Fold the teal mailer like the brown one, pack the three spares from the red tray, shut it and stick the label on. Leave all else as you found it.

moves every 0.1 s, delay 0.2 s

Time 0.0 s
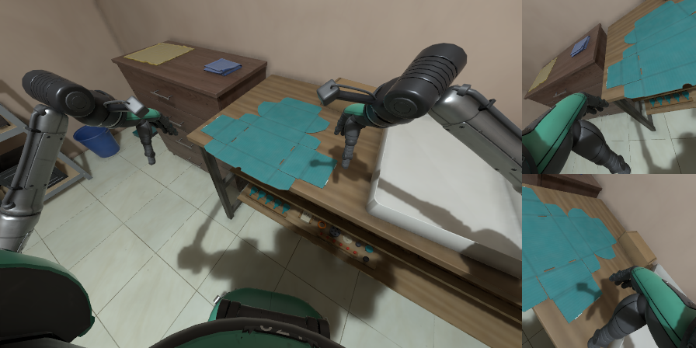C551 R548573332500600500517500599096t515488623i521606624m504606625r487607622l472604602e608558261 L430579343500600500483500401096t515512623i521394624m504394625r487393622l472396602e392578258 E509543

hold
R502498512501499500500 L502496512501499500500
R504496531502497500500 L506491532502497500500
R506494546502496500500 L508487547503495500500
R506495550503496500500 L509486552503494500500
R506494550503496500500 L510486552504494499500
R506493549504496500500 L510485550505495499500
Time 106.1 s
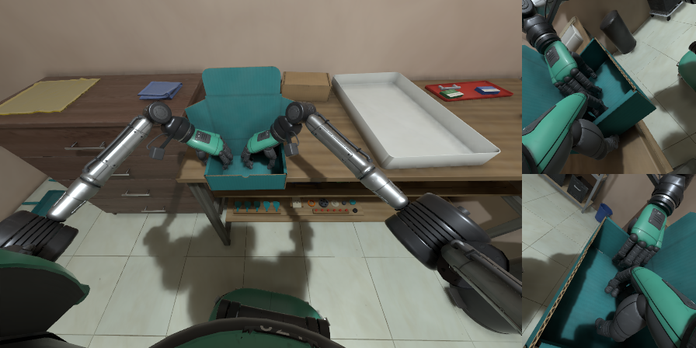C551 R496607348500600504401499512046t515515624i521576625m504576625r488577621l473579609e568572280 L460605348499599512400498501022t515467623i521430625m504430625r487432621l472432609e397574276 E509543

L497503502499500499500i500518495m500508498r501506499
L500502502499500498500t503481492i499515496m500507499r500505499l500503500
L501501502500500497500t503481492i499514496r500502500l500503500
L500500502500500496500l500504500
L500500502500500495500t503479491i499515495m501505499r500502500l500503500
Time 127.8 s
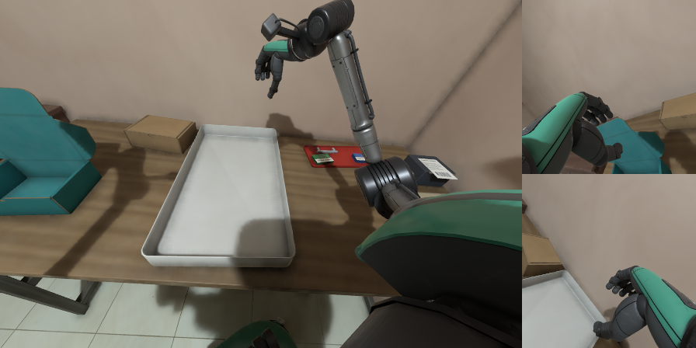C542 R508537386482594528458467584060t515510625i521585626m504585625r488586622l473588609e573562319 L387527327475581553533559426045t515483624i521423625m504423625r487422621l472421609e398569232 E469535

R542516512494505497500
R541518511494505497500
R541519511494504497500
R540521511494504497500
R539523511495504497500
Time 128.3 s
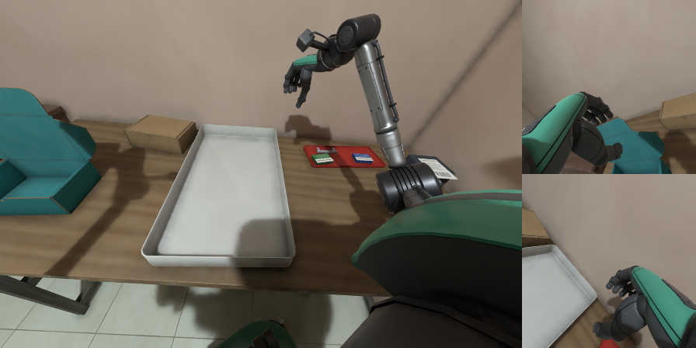C542 R533547392490598517465481592061t515509625i521585626m504585625r488586622l473588609e584562313 L387527327475581553533559426045t515483624i521423625m504423625r487422621l472421609e398569232 E469535

R538525511495504497500
R538527511495504497500
R538528511495504498500
R537530510495504498500
R536531510496503497500
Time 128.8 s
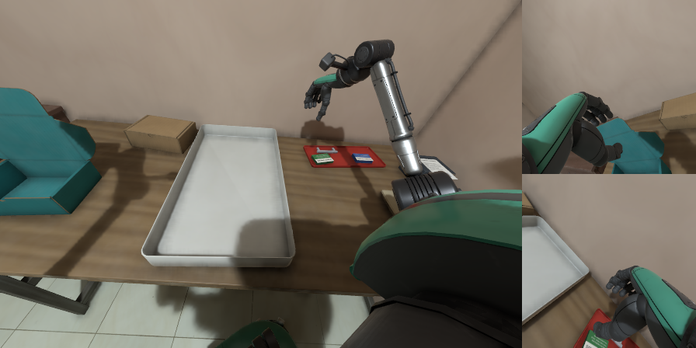C542 R551558397495600508470490595061t515509625i521585626m504585625r488586622l473588609e589563309 L387527327475581553533559426045t515483624i521423625m504423625r487422621l472421609e398569232 E469535

R535532510496503497500
R533530509497503497500
R520520505498502498500
R508507501
R500500500
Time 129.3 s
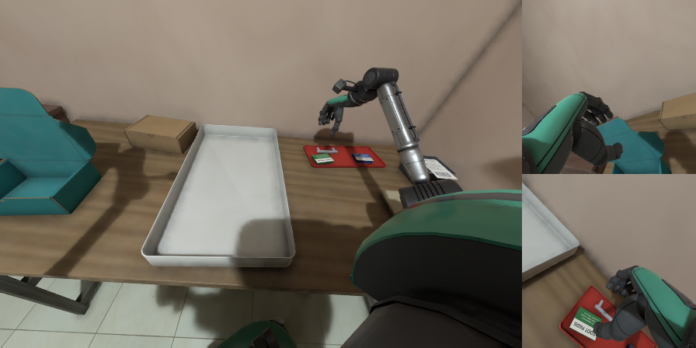C542 R572576402500600500476500597061t515509625i521585626m504585625r488586622l473588609e593565305 L387527327475581553533559426045t515483624i521423625m504423625r487422621l472421609e398569232 E469535

hold
R500503500
R502519500500499500500
R503538499
R503548499500499500500
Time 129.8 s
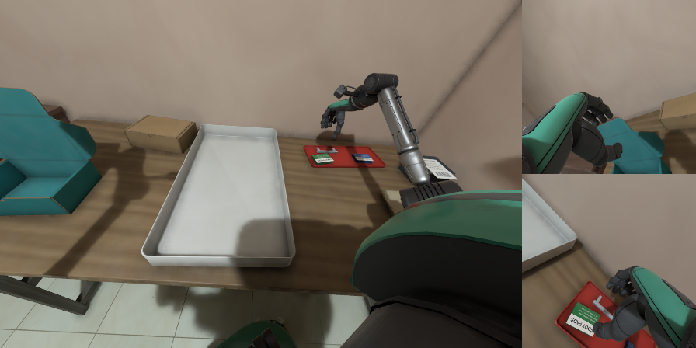C542 R572577402500600500476500597061t515509625i521585626m504585625r488586622l473588609e593565305 L387527327475581553534559426045t515483624i521423625m504423625r487422621l472421609e398569232 E469535

R503545499500499500500
R502529499
hold
hold
R500499500
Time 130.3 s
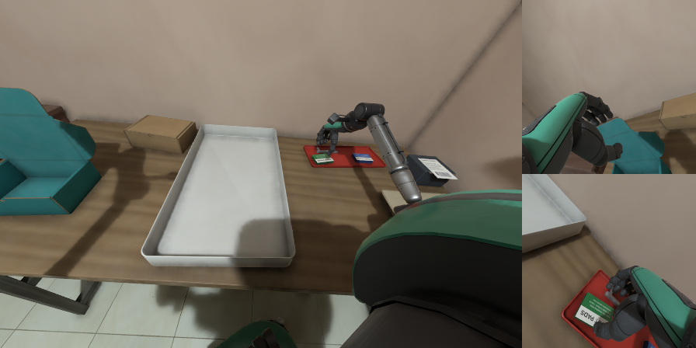C542 R574597402500600500474500597061t515509625i521585626m504585625r488586622l473588609e592573300 L387527327475581553533559426045t515483624i521423625m504423625r487422621l472421609e398569232 E469535

R500501500
R501510499
R501519498
R501522498
R500519499
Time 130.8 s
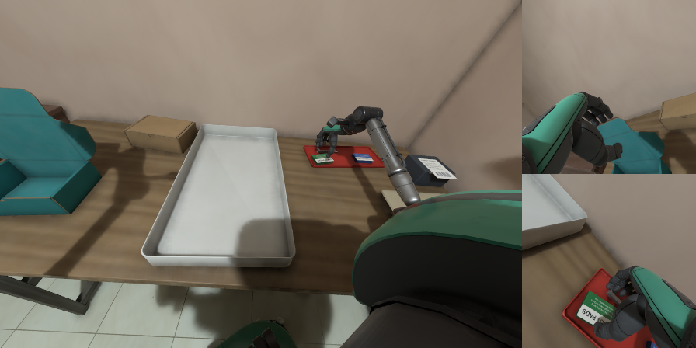C542 R574601402500600500474500597061t515509625i521585626m504585625r488586622l473588609e592575299 L387527327475581553533559426045t515483624i521423625m504423625r487422621l472421609e398569232 E469535

R500515500
R500511500
R500508500
R500507499
hold
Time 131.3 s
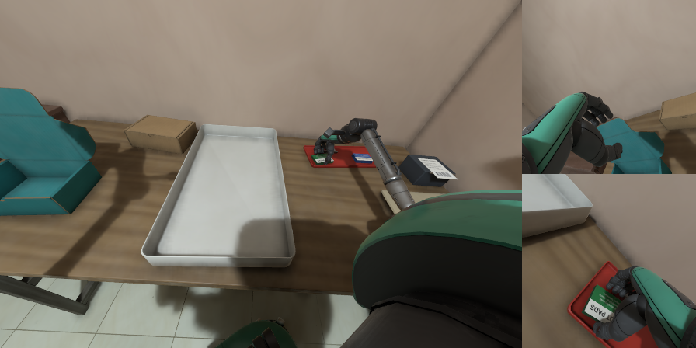C542 R574608402500600500474500597061t515509625i521585626m504585625r488586622l473588609e591577297 L387527327475581553533559426045t515483624i521423625m504423625r487422621l472421609e398569232 E469535

hold
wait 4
R501499500
hold
hold
hold
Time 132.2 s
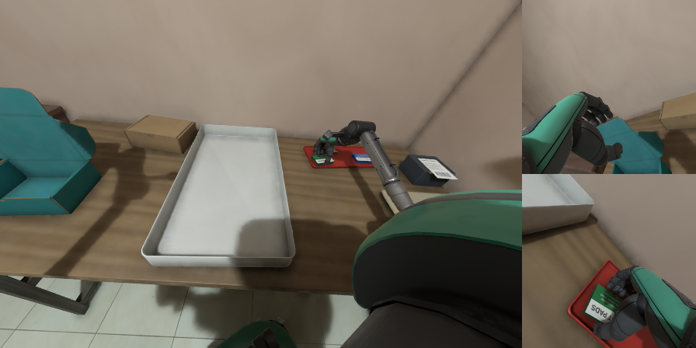C542 R574610401500600500474500597061t515509625i521585626m504585625r488585622l473588609e591577297 L387527327475581553533559426045t515483624i521423625m504423625r487422621l472421609e398569232 E469535

Rt500504500i500495500m500495500r500495500l500494500
hold
Rt500504500m500495500r500495500l500495500
Rt500504500i500495500m500495500r500495500l500495500
Rt500499500i500495500m500495500r500495500l500495500
Ri500495500m500501500r500495500l500495500
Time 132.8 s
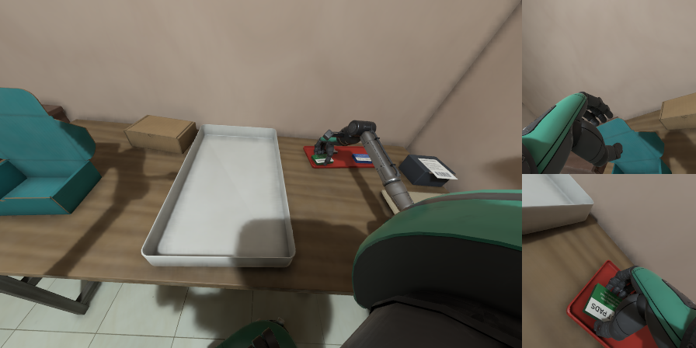C542 R574610401500600500474500597054t515512625i521581626m504580625r488581622l473582609e591577297 L387527327475581553533559426045t515483624i521423625m504423625r487422621l472421609e398569232 E469535

Rt500505500i500499500m500501500r500499500l500498500
Rt500512499i500498500m500499500r500499500
Rt501517498i500497499m500496499
Rt500514498i500495499
Rt500514498i500491499m500495499r500498499l500498500
